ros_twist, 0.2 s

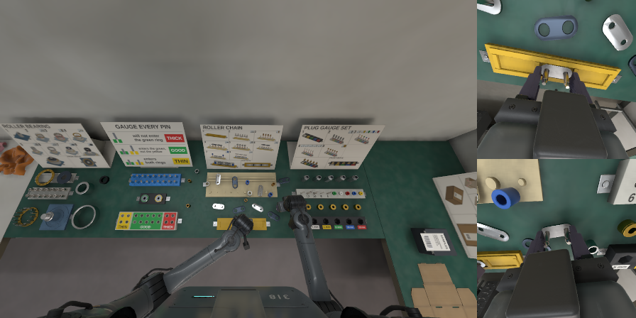R 287 -248 29, 0 0 -100, 15 -99 0, 50. L 202 -18 40, 0 0 -100, 0 -100 0, 58. Base. Head 0 69. Camera 216 0 950, 36 0 -93, 0 -100 0

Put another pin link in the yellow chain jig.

right_twist: {linear: {x: 0.001, y: 0.001, z: 0.024}, angular: {x: 0.00, y: 0.00, z: 0.00}}
right_gripper: {position: 0.042}
left_twist: {linear: {x: 0.000, y: -0.001, z: 0.030}, angular: {x: 0.00, y: 0.00, z: 0.00}}
left_gripper: {position: 0.065}
cmd_vel: {linear: {x: 0.000, y: 0.000}, angular: {z: 0.00}}
head: {pan: 0.00, tilt: 0.00}
